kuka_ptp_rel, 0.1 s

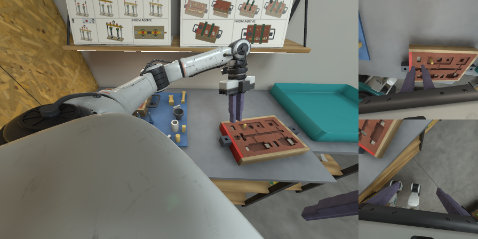R joints 104 41 -84 122 -73 97 -98, 346 -138 167, 0 0 -100, 0 -100 0, 128. L joints 76 40 -62 73 -82 98 107, 531 202 103, -11 -39 -91, 96 -28 1, 21. Torso joints 296. Base. Head 52 46. Camera 119 64 467, 43 55 -71, 79 -61 0

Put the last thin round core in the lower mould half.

L: PTP_REL {A1 -1.22, A2 3.92, A3 0.74, A4 4.20, A5 1.50, A6 0.65, A7 -0.86}
L: GRIP(23.6)
